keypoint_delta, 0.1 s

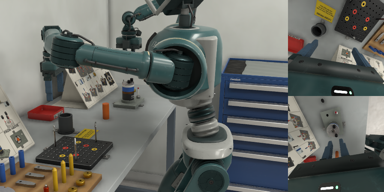R -68 363 1778, 0 100 0, 96 0 -29, 22. L -317 383 1343, 0 100 0, -10 0 -99, 110. Base. Camera 570, 0 28 96, 100 -1 0

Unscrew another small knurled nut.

R500535497508500513491499482 L500500500
